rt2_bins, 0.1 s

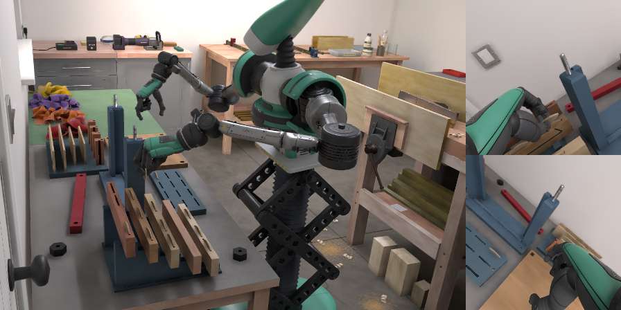R 425 -315 205, -13 8 -99, 97 19 -11, 45, tips 15 6 121, 15 88 122, 6 44 74, -10 40 66, -22 39 59. L 554 213 216, 31 -25 -92, -94 10 -34, 0, tips 15 -39 124, 23 -54 125, 6 -52 125, -10 -43 56, -22 -41 51. Base. Camera 794 1398 737, -36 -86 -36, -93 36 6

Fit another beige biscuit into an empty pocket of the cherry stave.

0 126 112 130 125 123 122 136 128 128 128 128 128 128 128 128 128 128 128 128 128 128 128 139 138 131 135 137 134 255 128 128 128 128 128 128 128 128 128 128 128 128 128 128 128 128 128 128
